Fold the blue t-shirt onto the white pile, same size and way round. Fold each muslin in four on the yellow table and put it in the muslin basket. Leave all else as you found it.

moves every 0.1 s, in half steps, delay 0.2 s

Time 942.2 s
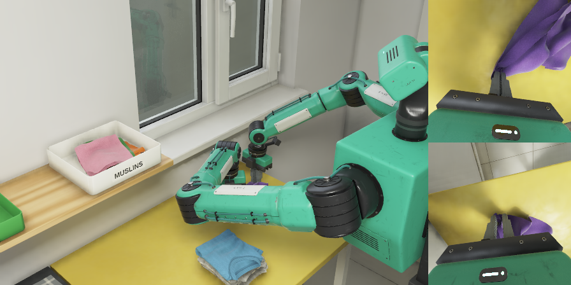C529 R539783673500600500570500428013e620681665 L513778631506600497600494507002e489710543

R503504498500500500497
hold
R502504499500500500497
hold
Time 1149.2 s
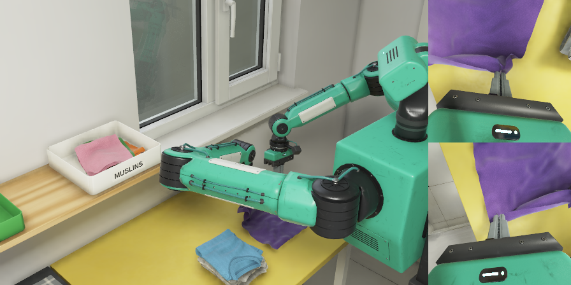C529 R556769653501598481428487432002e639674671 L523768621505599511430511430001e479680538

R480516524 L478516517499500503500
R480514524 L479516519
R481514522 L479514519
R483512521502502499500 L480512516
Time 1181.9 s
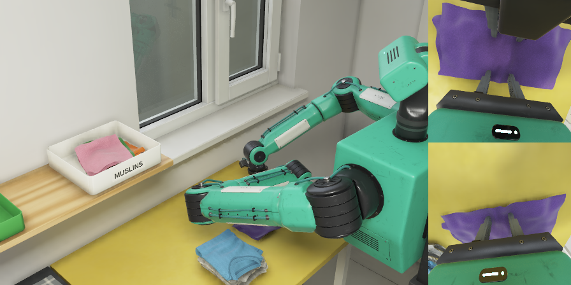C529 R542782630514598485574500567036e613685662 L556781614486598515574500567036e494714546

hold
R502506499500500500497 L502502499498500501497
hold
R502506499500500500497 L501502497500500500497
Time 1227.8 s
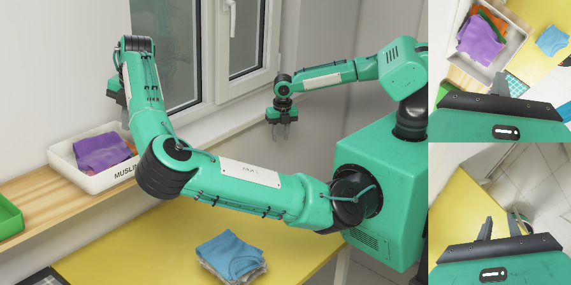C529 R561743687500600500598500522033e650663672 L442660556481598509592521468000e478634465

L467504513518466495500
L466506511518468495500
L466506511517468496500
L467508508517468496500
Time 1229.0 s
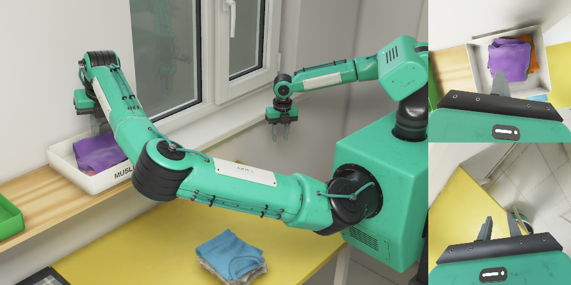C529 R561743687500600500598500522033e650663672 L420666564477593529590508544000e476638469

L484520511
L485526510
L487528509500500500500
L491524508
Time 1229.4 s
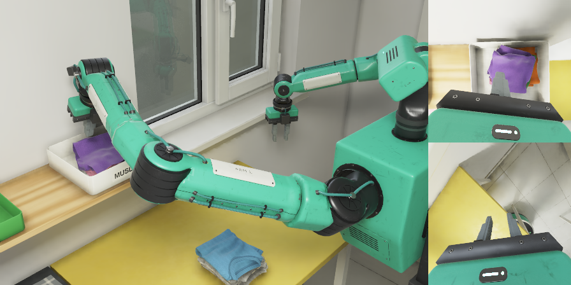C529 R561743687500600500598500522033e650663672 L415670567476591532583502556000e474640470

L496514505
hold
hold
hold
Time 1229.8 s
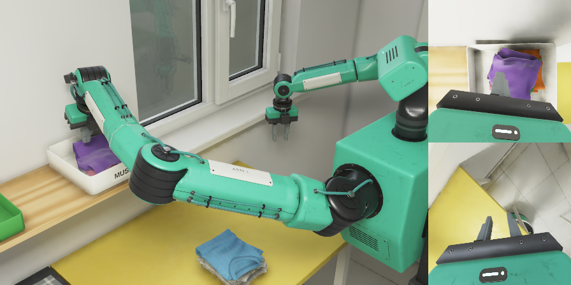C529 R561743687500600500598500522033e650663672 L412676569476592532583502556000e473642472

hold
hold
L504496499
hold
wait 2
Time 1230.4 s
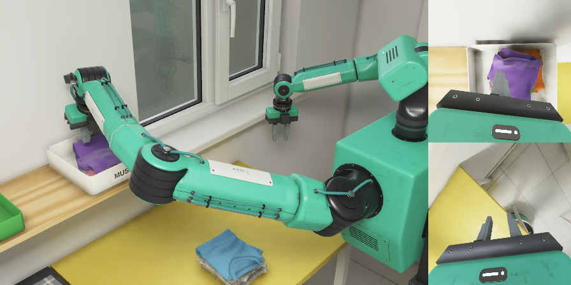C529 R561743687500600500598500522033e650663672 L412676569476591532583502556000e473642472

L503502501
L502506499
L502508499
L503508498
L502508499
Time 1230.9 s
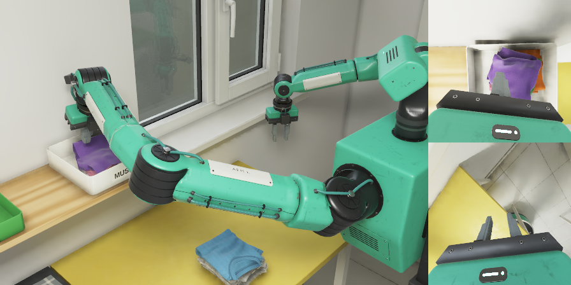C529 R561743687500600500598500522033e650663672 L412676569476591532583502556000e473642472

L502510499
L502512499
L500512500e498498508
L498512501
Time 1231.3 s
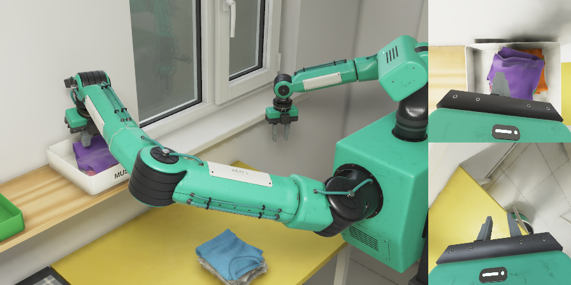C529 R561743687500600500598500522033e650663672 L412679569476591532583502556000e473643472

L498512501
L498516501
L498516501
L498512504
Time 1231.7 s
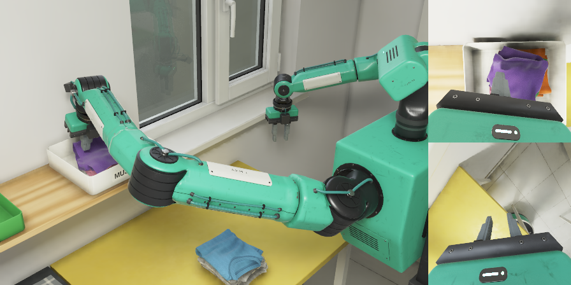C529 R561743687500600500598500522033e650663672 L411682569476591532583502556000e473643472

L496506508
L494502512
L494500512
L493498515
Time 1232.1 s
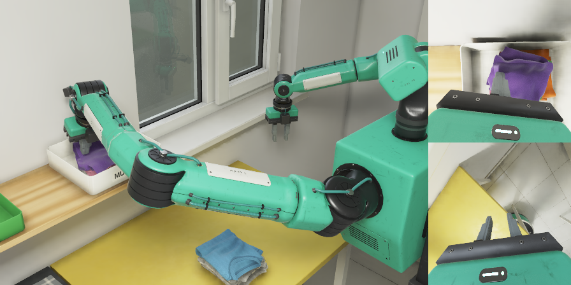C529 R561743687500600500598500522033e650663672 L410686570476591532582502556000e472645473

L493496515
L492496513
L495498513
L496498512
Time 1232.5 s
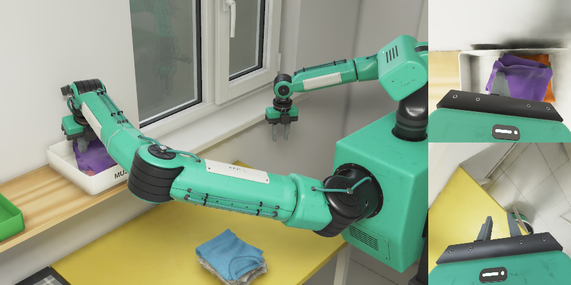C529 R561743687500600500598500522033e650663672 L407686574476591532583502556000e471645477

L497498509
L496496508
L497496509
L498496508
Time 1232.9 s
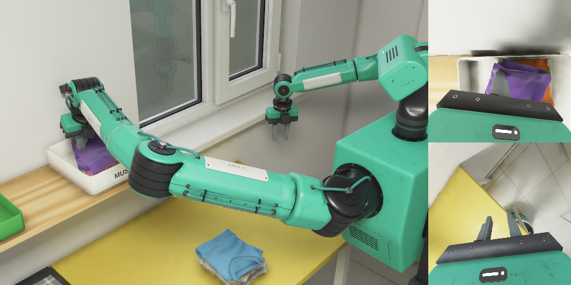C529 R561743687500600500598500522033e650663672 L406686576476592532582502556000e471645481

L499496506
hold
hold
hold
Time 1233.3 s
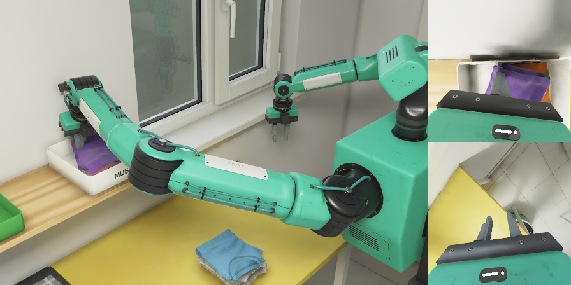C529 R561743687500600500598500522033e650663672 L405686578476591532583502556000e471645484

hold
L503498501
L501498502
L501498504
L501498504e501494519
L499498503
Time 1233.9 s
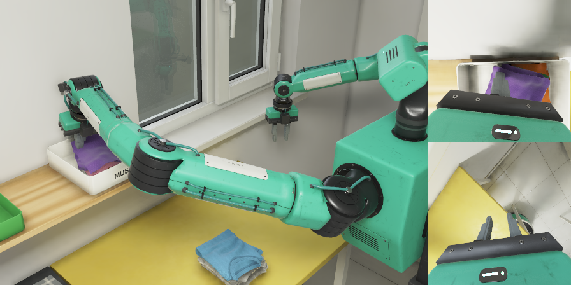C529 R561743687500600500598500522033e650663672 L404686579476591532583502556000e471645484

L501494502
L503488501
L503480498
L503472498
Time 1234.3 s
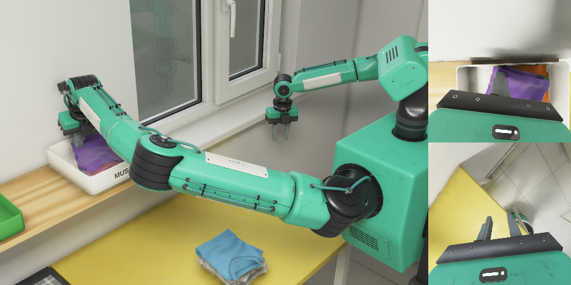C529 R561743687500600500598500522033e650663672 L404686580476591532583502556000e471644485

L505470497
L507468495
L508466494
L512466492
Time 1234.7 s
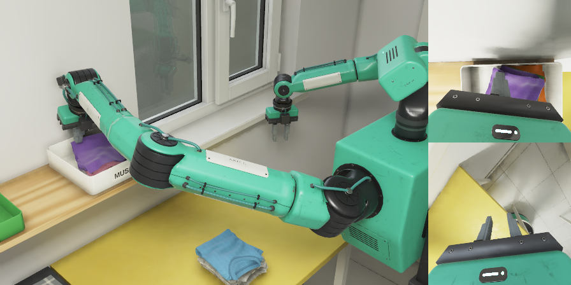C529 R561743687500600500598500522033e650663672 L404681579476591532583502556000e472642486

L515468490
L515470487497504502500
L517472486494510502500
L520476486493512500500e507484503
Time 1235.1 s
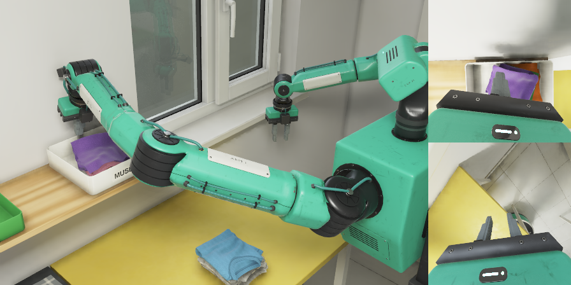C529 R561743687500600500598500522033e650663672 L406674578476591532583502556000e472640484

L521476485492512503500
L526476485492510503500
L529476482493510500500
L529478482493512500500
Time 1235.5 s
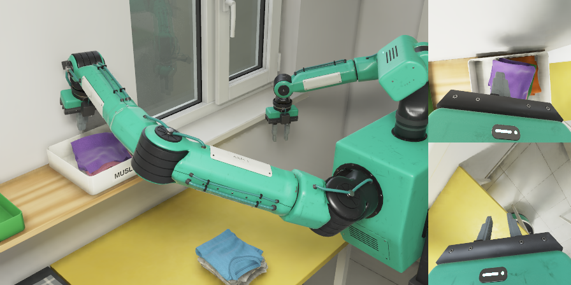C529 R561743687500600500598500522033e650663672 L409669575477593530587506549000e474637482

L529482482494512502500
L531484481494510502500
L531486481494510502500
L531488481493508500500
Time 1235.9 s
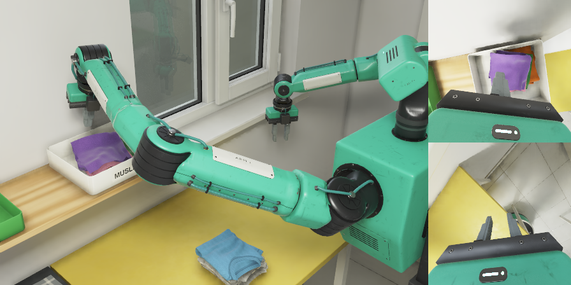C529 R561743687500600500598500522033e650663672 L415665571478594527591509541000e475635479

L530490484493508500500
L529492485496508501500
L524494486496506501500e506494488
L515496490497504499500
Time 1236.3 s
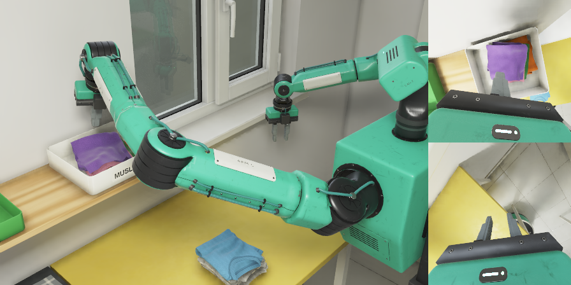C529 R561743687500600500598500522033e650663672 L421663567479595524593512534000e476635475

L508496497
L504498499
hold
L504498499500500500540
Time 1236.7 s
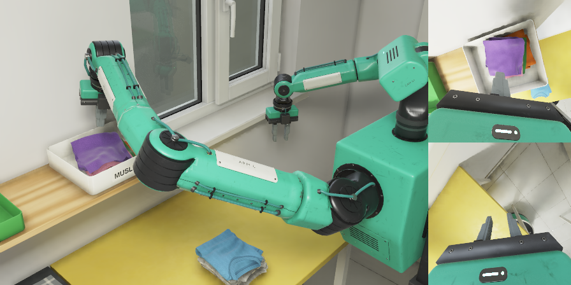C529 R561743687500600500598500522033e650663672 L424662566479595523594513531000e476634472

L511496495498506501540
L518494490494512502540
L524492489492516503539
L526492489492518503500
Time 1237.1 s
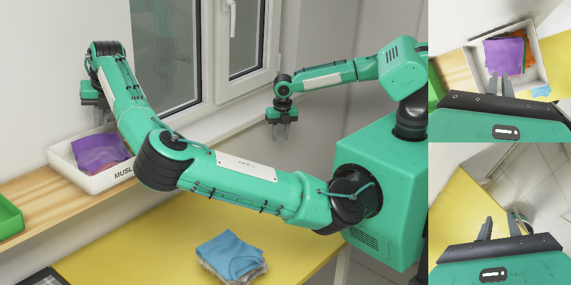C529 R561743687500600500598500522033e650663672 L425662565480595523595513529021e476634472

L528492488489518502500
L529492485489520502500
L533492485489522502500
L535492483489524502500
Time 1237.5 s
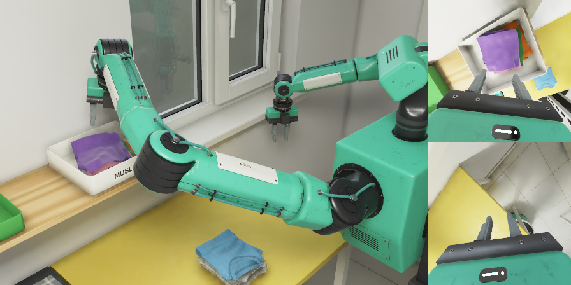C529 R561743687500600500598500522033e650663672 L430661563480596519597517516060e477634470

L535492483488526503500
L533492485488526503500e506490498
L536494485485526503500
L538494484485528503500
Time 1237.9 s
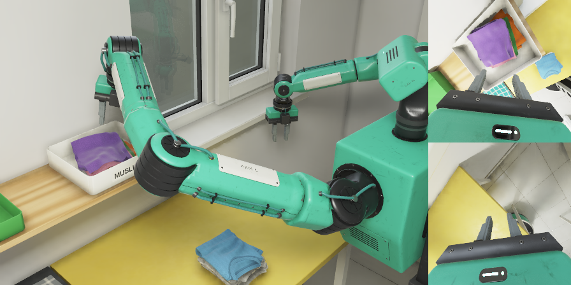C529 R561743687500600500598500522033e650663672 L437660559481597514598520496060e478634467

L536494482487528502500
L535496483487528502500
L535498483488528501500
L535498483489528498500
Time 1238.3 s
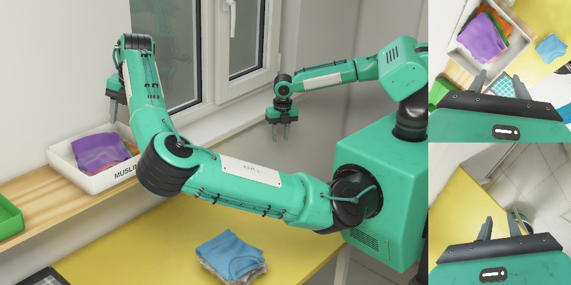C529 R561743687500600500598500522033e650663672 L444659556481598508594521474060e479633465

L534498486489530495500
L533498487489530495500e501494502
L531498486488528496500
L531498486488526496500
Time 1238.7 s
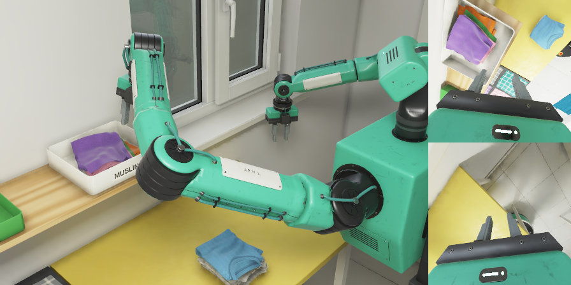C529 R561743687500600500598500522033e650663672 L451659553483598504586517452060e479633464

L530498487491526497500
L528498488492524496500
L526498489492524496500
L524498489491522497500
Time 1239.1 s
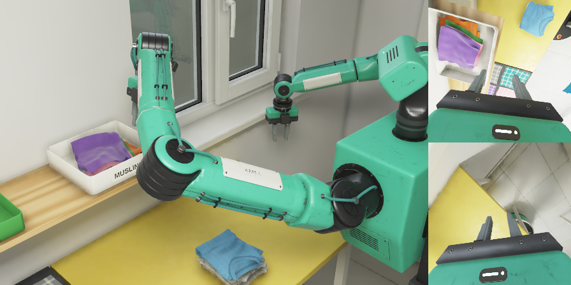C529 R561743687500600500598500522033e650663672 L457659550485599499574510434060e479633463

L522498490491520497500
L520498491493518497500
L519498492493516497500
L515498494496514498500e503492505
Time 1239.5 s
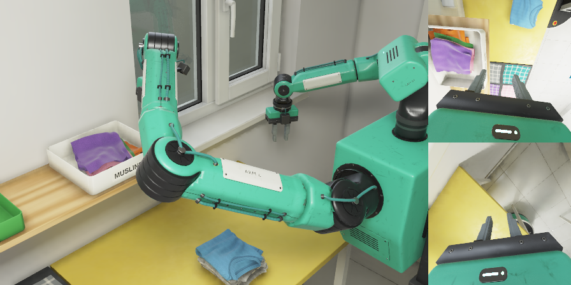C529 R561743687500600500598500522033e650663672 L462659548487599495562504421060e479633462

L509498496497508499500
hold
hold
hold
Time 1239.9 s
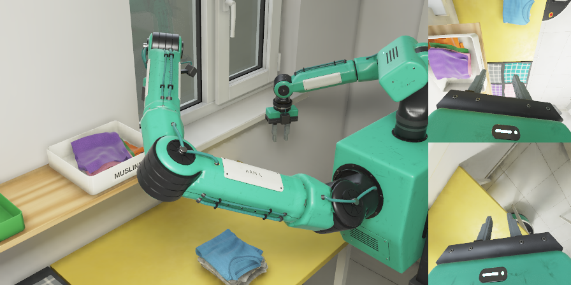C529 R561743687500600500598500522033e650663672 L465659546488599493554500416060e480632462

hold
hold
hold
hold
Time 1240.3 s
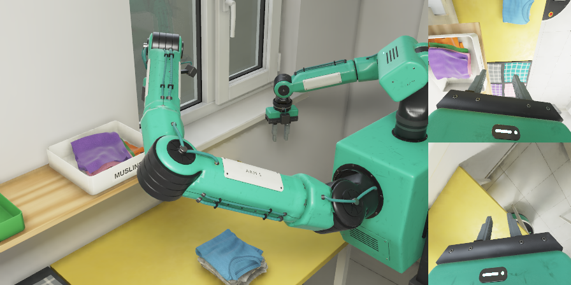C529 R561743687500600500598500522033e650663672 L464659546488599493554500416060e480632462

hold
hold
hold
hold
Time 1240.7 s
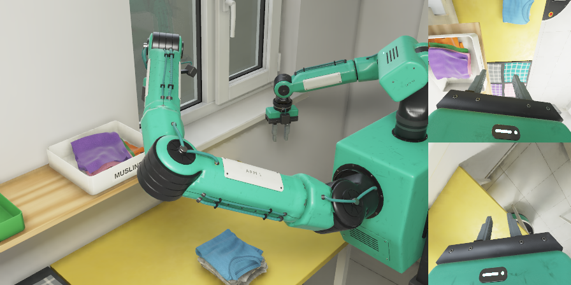C529 R561743687500600500598500522033e650663672 L464659546488599493554500416060e480632462

done
